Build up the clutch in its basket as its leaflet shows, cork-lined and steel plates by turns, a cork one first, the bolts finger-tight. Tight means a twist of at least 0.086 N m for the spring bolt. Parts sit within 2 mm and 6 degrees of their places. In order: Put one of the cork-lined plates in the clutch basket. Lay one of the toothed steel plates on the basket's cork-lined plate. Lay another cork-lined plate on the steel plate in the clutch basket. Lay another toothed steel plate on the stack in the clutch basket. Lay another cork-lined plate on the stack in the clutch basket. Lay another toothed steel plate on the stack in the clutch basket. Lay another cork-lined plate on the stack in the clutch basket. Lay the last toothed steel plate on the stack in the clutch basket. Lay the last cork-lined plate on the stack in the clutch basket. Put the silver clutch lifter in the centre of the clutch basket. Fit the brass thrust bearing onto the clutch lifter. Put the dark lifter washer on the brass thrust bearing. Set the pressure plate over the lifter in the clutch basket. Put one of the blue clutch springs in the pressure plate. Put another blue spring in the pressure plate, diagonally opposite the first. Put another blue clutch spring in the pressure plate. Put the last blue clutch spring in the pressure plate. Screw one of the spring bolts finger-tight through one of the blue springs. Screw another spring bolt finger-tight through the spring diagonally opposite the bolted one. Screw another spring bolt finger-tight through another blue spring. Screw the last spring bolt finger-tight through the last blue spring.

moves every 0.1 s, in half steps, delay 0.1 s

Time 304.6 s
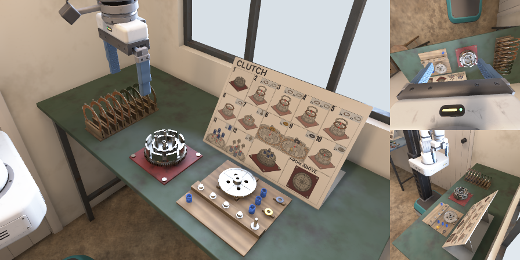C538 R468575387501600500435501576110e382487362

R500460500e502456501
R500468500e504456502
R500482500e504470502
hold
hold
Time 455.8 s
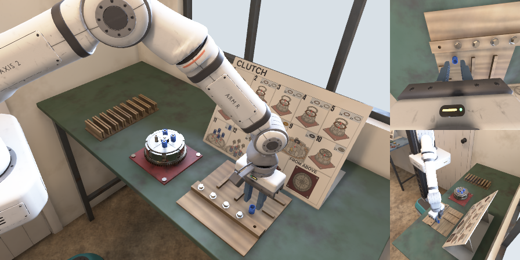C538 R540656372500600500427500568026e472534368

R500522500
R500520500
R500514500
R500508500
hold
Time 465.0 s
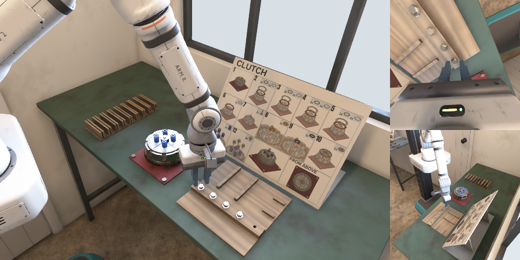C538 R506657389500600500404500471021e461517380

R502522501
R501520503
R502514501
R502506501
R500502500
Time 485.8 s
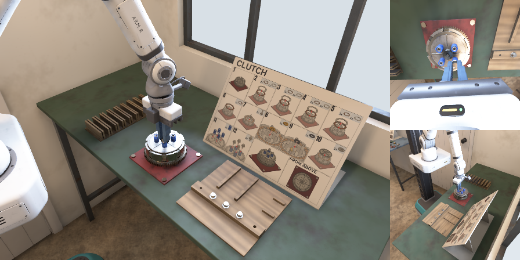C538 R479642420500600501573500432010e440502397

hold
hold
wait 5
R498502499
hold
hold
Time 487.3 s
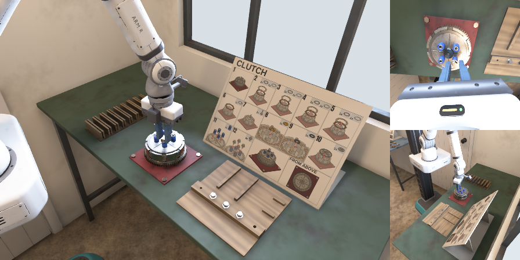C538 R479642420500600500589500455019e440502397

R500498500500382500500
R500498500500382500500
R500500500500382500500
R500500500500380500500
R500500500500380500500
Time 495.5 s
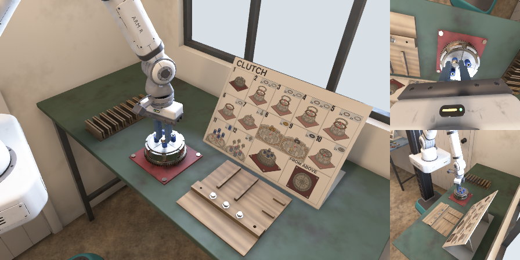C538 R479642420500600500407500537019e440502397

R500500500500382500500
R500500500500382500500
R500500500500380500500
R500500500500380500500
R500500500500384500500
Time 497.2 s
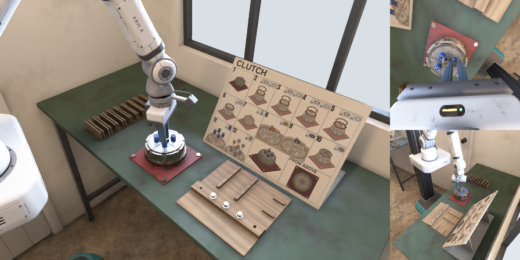C538 R480642420500600500473500404010e440502397

R500500500500614500500
R500500500500614500500
R500500500500614500500
R500500500500614500500
R500500500500614500500
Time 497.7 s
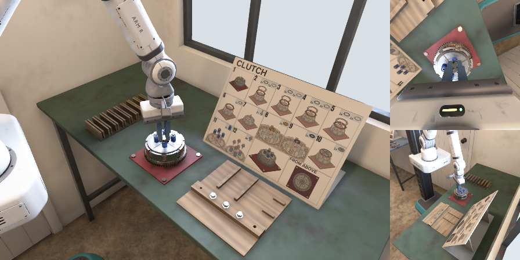C538 R479643419500600500405500468010e440502397

R500500500500614500500
R502500501500614500500
R502500501500614500500
R502500501500614500500
R502500501500614500500
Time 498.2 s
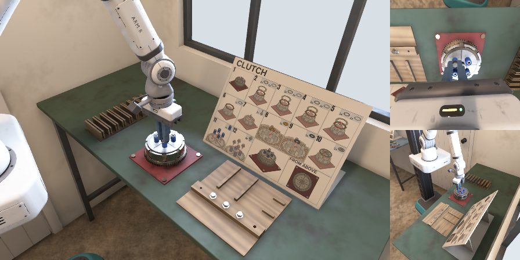C538 R479643419501600501428500570010e440502397

R502500501500614500500
R502500501500614500500
R503500499500614500500
R503500499500614500500
R503500499500616500500
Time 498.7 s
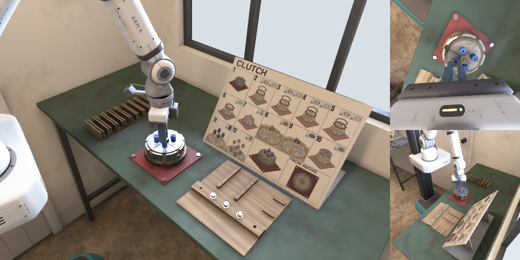C538 R479643420501600500520499598010e440502397

R503500499500616500500
R501500498500612500500
R501500498500598500500
R501500498500582500500
R501500498500566500500
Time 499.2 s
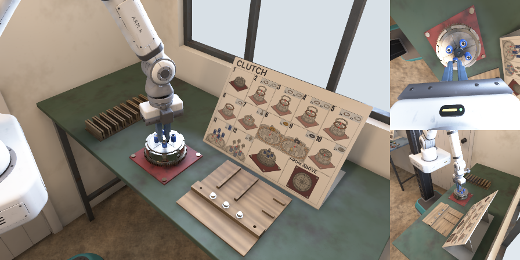C538 R479643420501600500592499540010e440502397

R501500498500558500500
R501500498500552500500
R501500498500548500500
R501500498498546499500
R501500498498544499500
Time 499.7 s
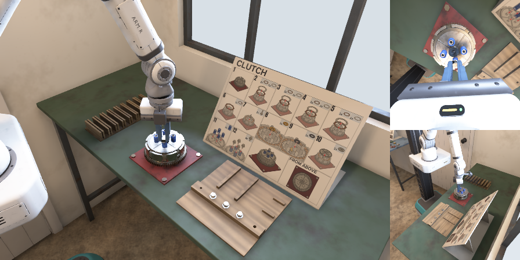C538 R479643420501600501600499491011e440502397

R501500498500542500500
R500500500500538500500
R500500500500526500500
hold
hold
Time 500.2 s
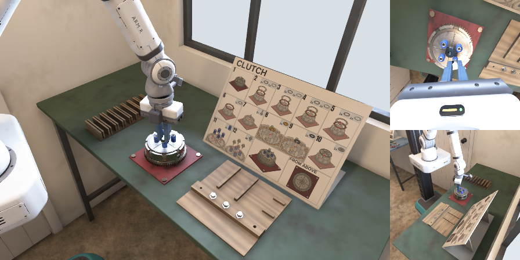C538 R479643420501600500592499461012e440502397

R500500500500502500510
hold
hold
R500500500500500500500
hold
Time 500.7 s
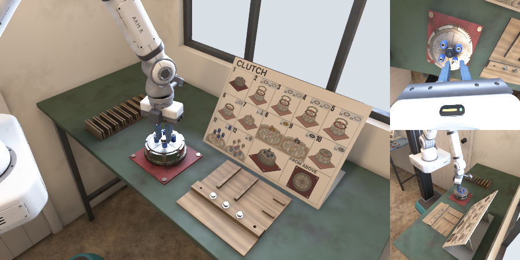C538 R479643420500600500591500459022e440502397

hold
R504490495500490500500
R509484489500474500500
R521486477500446500500
R533494466500420500500
R543500458502400501500
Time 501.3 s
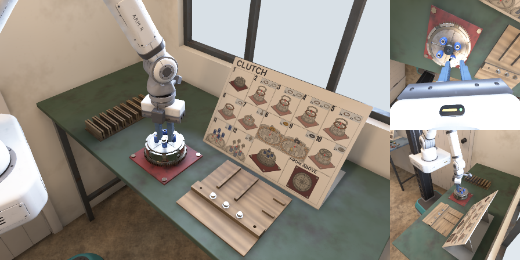C538 R481641418500600500596500471022e440501395

R545504452502390501500
R544506450500386500500
R546506451501384498500
R545504452500384500500
R546504451500384500500
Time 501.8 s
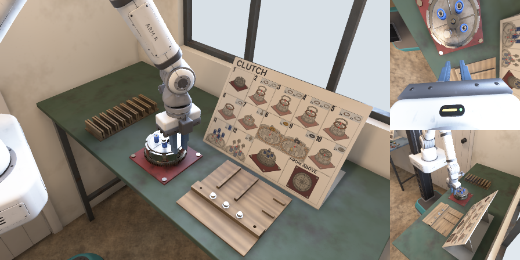C538 R493642406500600501576500565022e446504388

R544506450500384500500
R546506451501384498500
R548510451501384498500
R549518450500386500500
R550540448500396500500
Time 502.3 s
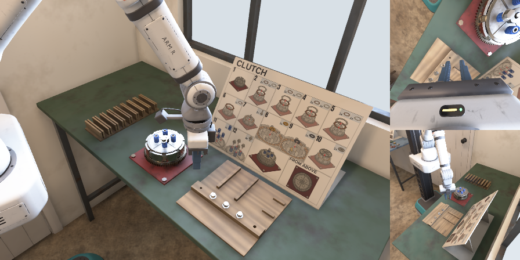C538 R504643393500600501484499599022e453508380

R550558448501412498500
R536558459501442498500
R521542477498470499500
R509520491498488499500
hold
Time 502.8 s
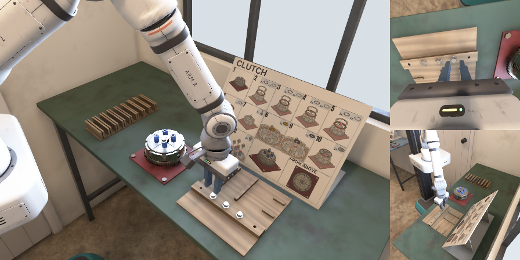C538 R514654382500600501429499571022e463519375

hold
hold
R500504500
R500510500
R500518500
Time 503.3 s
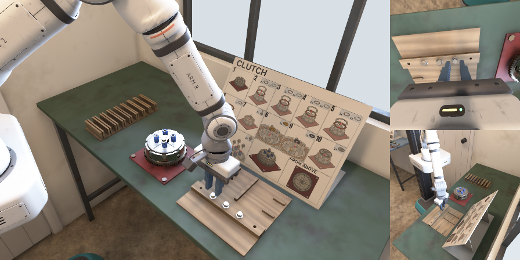C538 R515656382500600500427500568022e464520375

R500522500
R500522500
R500516500
hold
hold
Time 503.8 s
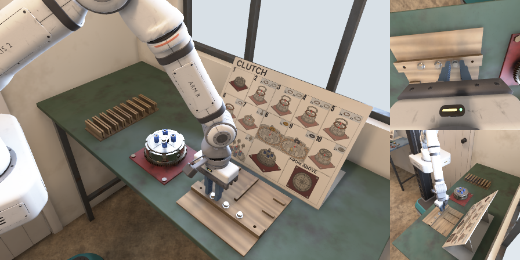C538 R515661382500600500427500568022e466523375

R498500499500500500478
hold
hold
hold
hold
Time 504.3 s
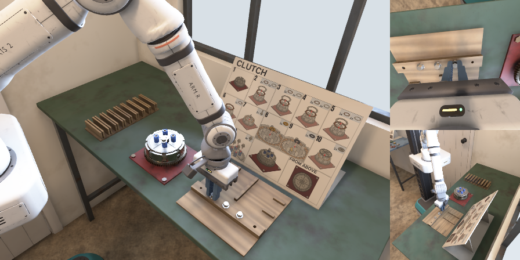C538 R515661382500600500427500568011e466523375

hold
R500482500
R498466504500496500500
R488452517500476500500
R476450535500454500500
R462446555500426500500
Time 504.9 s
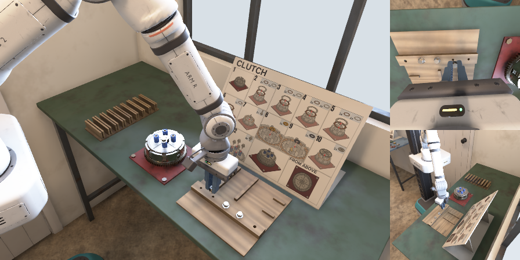C538 R513654384500600500420500560010e463519375

R449446569502406501500
R443448578502394501500
R443450579502390501500
R442452581500388500500
R441458583502388501500
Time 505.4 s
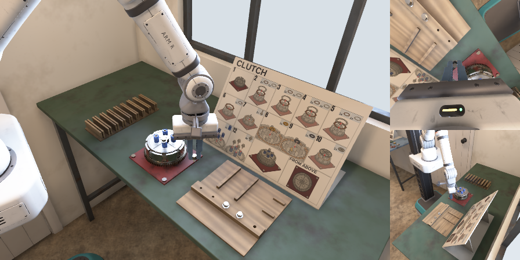C538 R500641402500600500402500479010e451507385

R437470586502390501500
R436486590502390501500
R436500590502394501500
R442508586502402501500
R455512565502424501500
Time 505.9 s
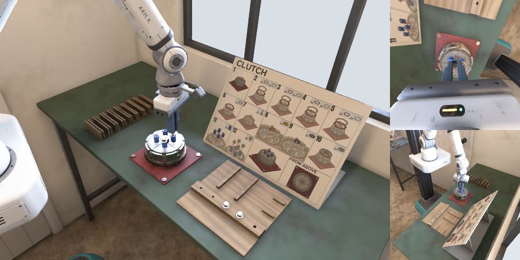C538 R485636425500600500462500408010e439501396

R470512543500450500500
R485506519500476500500
hold
hold
R501500498
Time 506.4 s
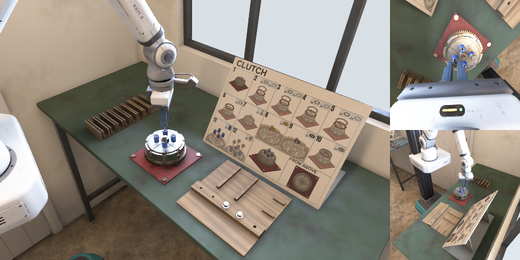C538 R479638433500600500492500400010e436502402

hold
hold
R500506500
R500512500
R500516500501500498500
R502516501
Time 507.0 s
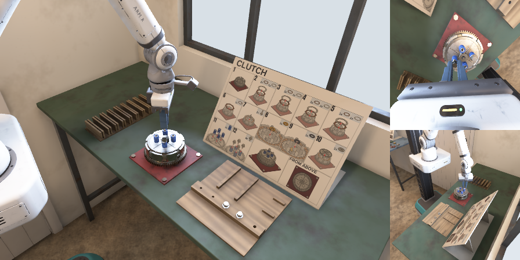C538 R479640432500600500492500400010e437503403

R500514500
R500510500
R500506500
hold
hold
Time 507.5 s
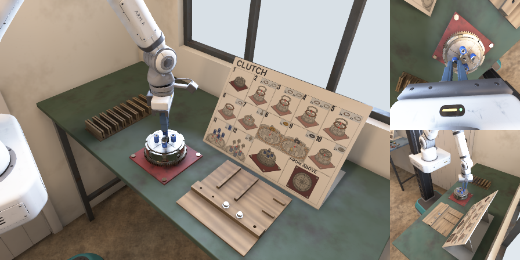C538 R479642433501600500492500400010e438505404

R500504500500546500500
R500504500500592500500
R500504500500618500500
R500504500500620500500
R500504500500620500500
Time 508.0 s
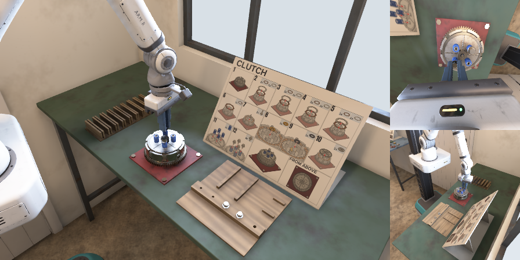C538 R479642433501600500436500423010e438505404

R502504501500620500500
R502502501500620500500
R502502501500620500500
R502502501500620500500
R502502501501620498500
